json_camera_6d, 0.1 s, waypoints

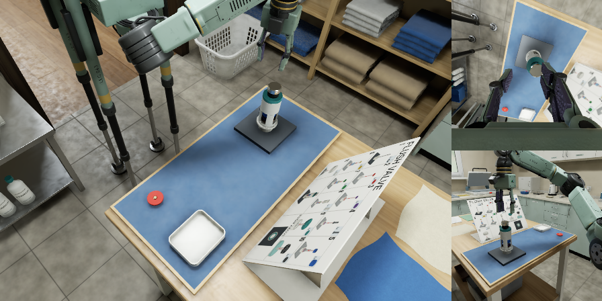R 127 -253 859, -5 60 80, 91 36 -21, 54. Base. Camera 804, 5 -60 -80
{"arm": {"position": [0.127, -0.253, 0.859], "rotation": [0.417, -0.716, 0.560, 0.907, 0.364, -0.210], "gripper": 0.054}, "base": [0.000, 0.000, 0.000]}

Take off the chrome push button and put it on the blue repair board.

{"arm": {"position": [0.140, -0.215, 0.860], "rotation": [0.603, -0.621, 0.500, 0.796, 0.503, -0.336], "gripper": 0.054}, "base": [0.000, 0.000, 0.000]}
